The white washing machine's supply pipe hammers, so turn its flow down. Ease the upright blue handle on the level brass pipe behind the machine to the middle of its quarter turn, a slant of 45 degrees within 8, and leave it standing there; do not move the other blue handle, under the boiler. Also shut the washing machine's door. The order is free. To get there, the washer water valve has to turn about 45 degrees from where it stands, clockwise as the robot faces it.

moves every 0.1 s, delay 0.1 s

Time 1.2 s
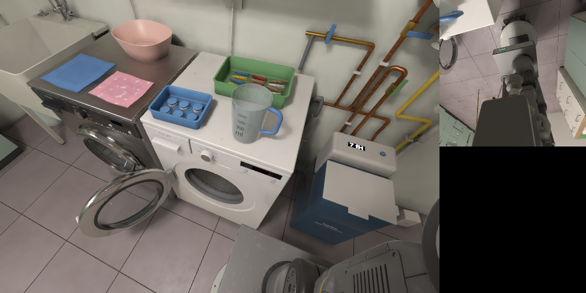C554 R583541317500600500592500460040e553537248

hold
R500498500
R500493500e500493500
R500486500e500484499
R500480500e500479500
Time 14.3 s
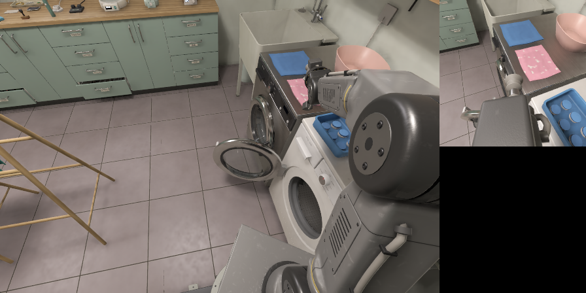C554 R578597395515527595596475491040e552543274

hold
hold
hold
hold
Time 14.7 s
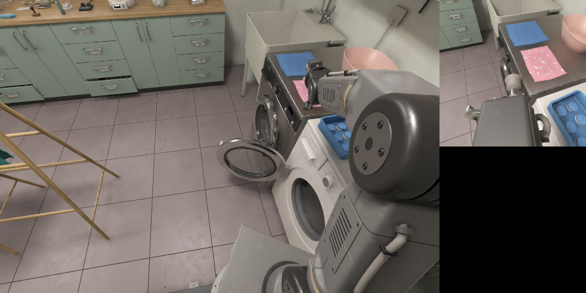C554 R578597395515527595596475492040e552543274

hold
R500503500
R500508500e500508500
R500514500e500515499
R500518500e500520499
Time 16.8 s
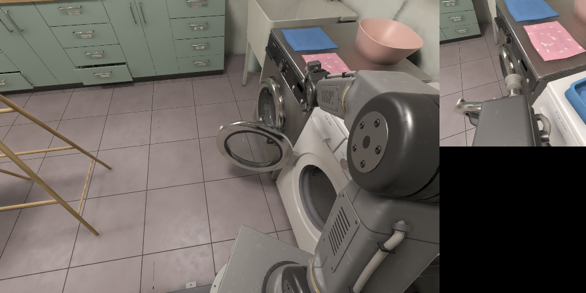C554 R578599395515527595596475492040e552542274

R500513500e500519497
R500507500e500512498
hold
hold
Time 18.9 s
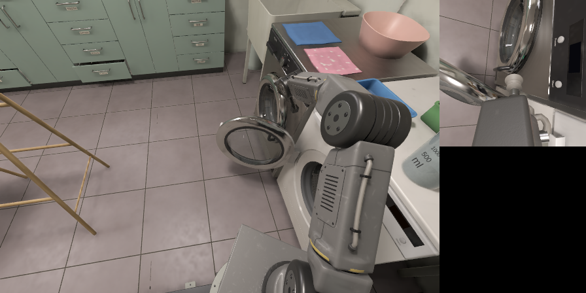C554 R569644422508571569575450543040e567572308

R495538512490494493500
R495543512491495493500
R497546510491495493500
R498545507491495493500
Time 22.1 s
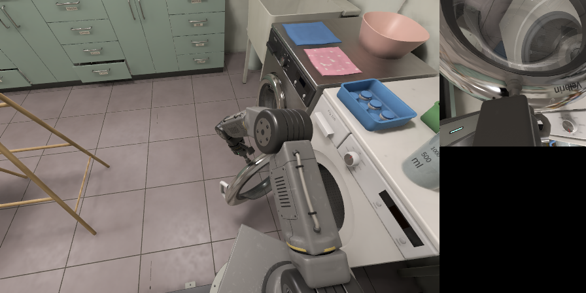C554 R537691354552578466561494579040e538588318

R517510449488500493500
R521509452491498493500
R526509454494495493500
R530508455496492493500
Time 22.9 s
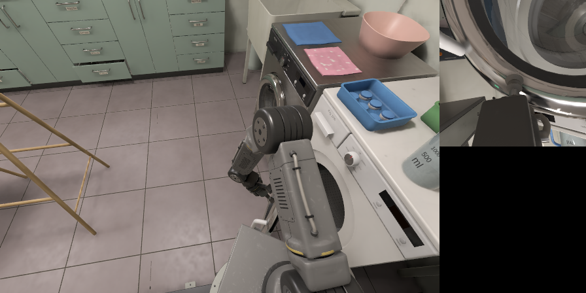C554 R562699315573558464546497589040e536585316

R543509469497491493500e496512505
R545509472497492493500
R547509475497492494500
R545509479498492494500
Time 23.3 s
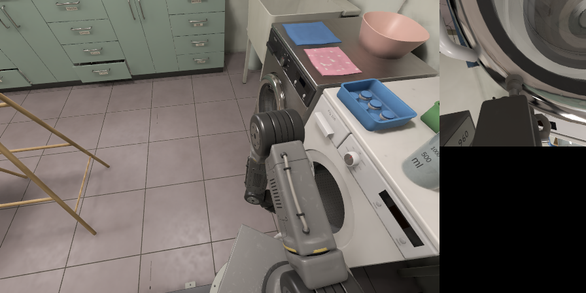C554 R580702303582549470535498594040e535590318

R542508483498492494500
R539507487498493495500
R536507490498494496500
R531506492498495496500
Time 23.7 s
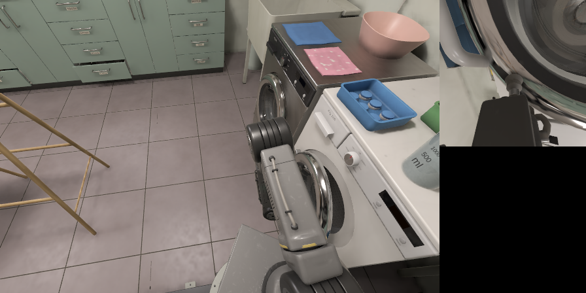C554 R600706296589541479523499597040e534603322

R527506494498495496500
R525506495499495496500
R522505495499496496500
R518503498499497498500
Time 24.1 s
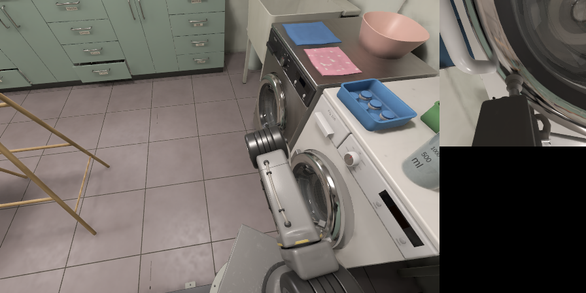C554 R611709293593535484517500599040e535613324

R514501501
R513500502
R514499503
R516499503
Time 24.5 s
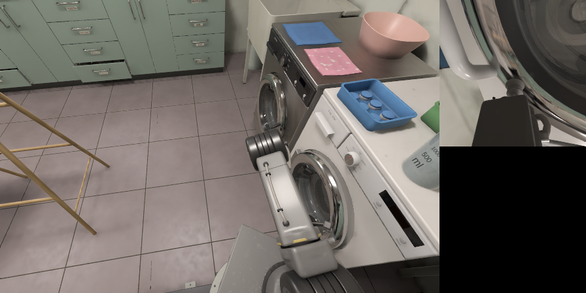C554 R615709293593534486515500599040e536615324

R518498504
R520498505
R521498506
R522498506
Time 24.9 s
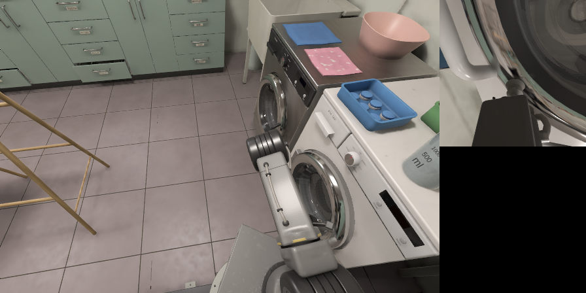C554 R617709293593534487514500599040e537616324

R521498505
hold
hold
R507498501
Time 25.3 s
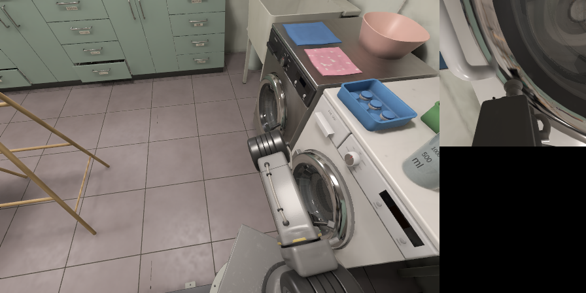C554 R618709294593534487514500599040e538616324

R496498499
R484498498
R473497500
R465494505500503503500
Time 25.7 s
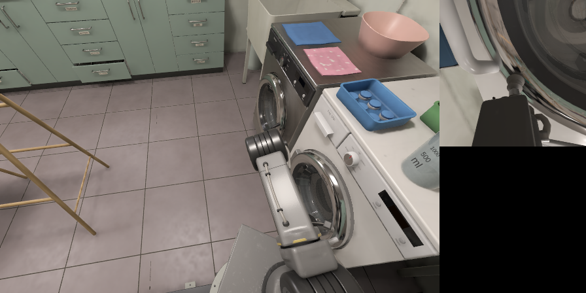C554 R613709293593534486515500599040e536615324

R462490510501504505500
R463488513501504506500
R465488514501504506500
R473490511501503504500
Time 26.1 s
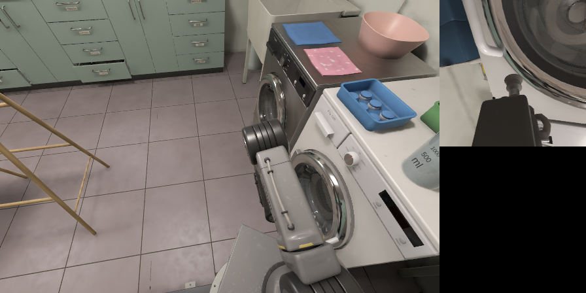C554 R597704298590541482520500598040e532602321

R482493507500502502500
R491496504500501501500
R497499501
hold
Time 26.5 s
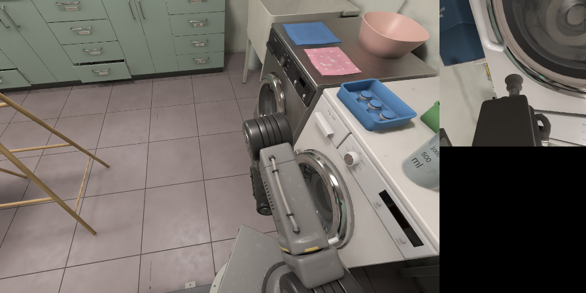C554 R590701301588544480522500597040e531594319

hold
R500500500
hold
hold
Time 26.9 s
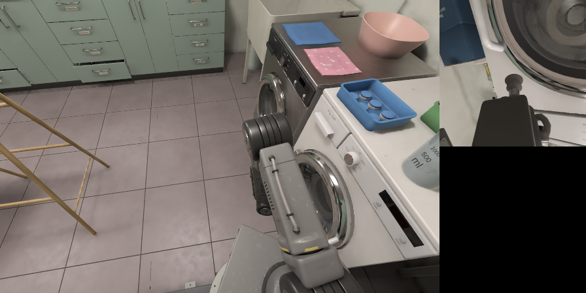C554 R590702301588544480522500597040e531594319

hold
hold
hold
hold
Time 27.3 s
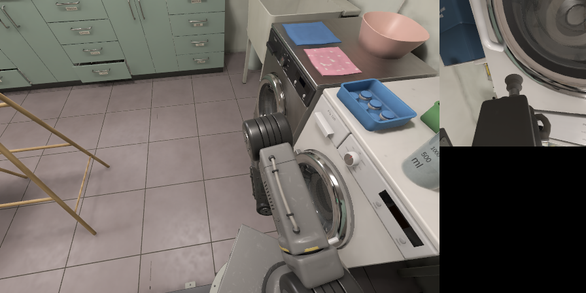C554 R590702301588544480522500597040e531594319

done
